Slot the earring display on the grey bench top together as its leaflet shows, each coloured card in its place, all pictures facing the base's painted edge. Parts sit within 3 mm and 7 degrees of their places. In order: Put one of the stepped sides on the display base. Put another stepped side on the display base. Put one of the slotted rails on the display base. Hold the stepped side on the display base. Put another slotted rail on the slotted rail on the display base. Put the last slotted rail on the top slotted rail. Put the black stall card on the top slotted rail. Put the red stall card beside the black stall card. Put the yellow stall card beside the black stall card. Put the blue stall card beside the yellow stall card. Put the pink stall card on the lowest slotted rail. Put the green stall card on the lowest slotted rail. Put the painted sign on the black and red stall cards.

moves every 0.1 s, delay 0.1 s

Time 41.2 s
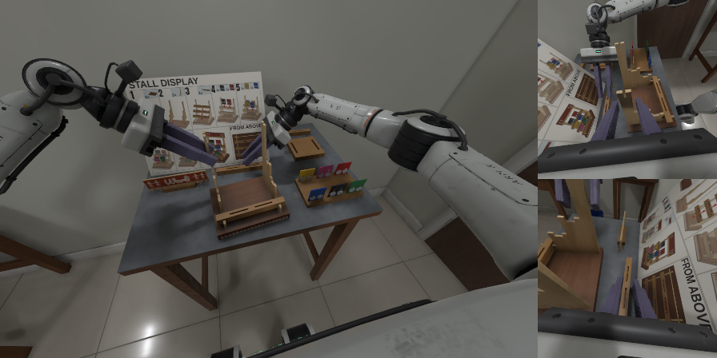C545 R478600369430570486480500598024e567546317 L464571341567570524534500406024e387553263 E486546

hold
hold
L499500499501500499500
L497500499501500498500
L497500499501500497500
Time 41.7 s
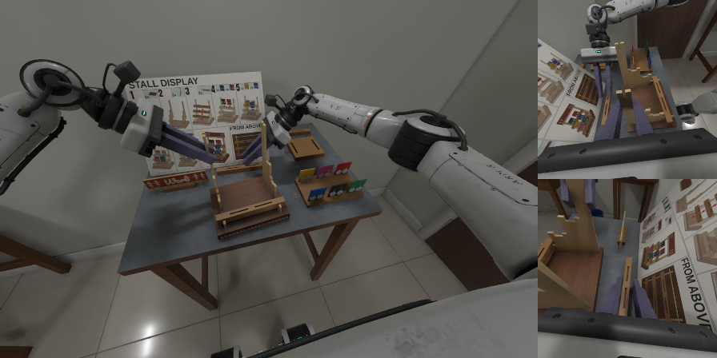C545 R478600369430570486480500598024e567546317 L463571341568569525534500406024e386553263 E486546

L498500499
hold
L500500500
hold
hold
L500500500500500500516
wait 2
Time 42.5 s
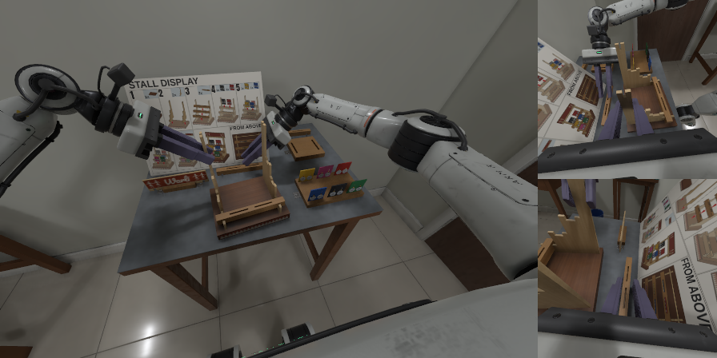C545 R478600369430570486480500598024e567546317 L463571341569568525534500406024e385554261 E486546

hold
hold
hold
L496500499
L488500496
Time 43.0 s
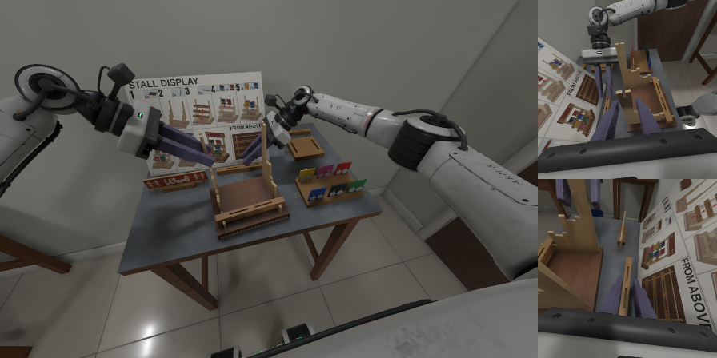C545 R478600369430570486480500598024e567546317 L463571341569568525534500406040e385554261 E486546

L480500493
L475500491
L471500492500501500480
L468499494500502500500
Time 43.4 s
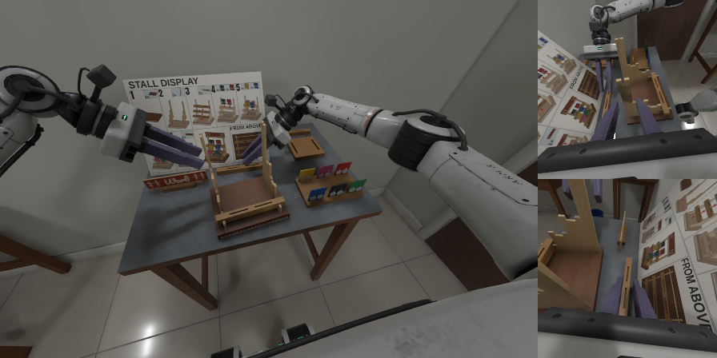C545 R478599369430570486480500598024e567546317 L453571338569568525534500406040e380554255 E486546

L465498498499503501500
L462497502499504502500
L463497505499505502500
L468497505499504502500
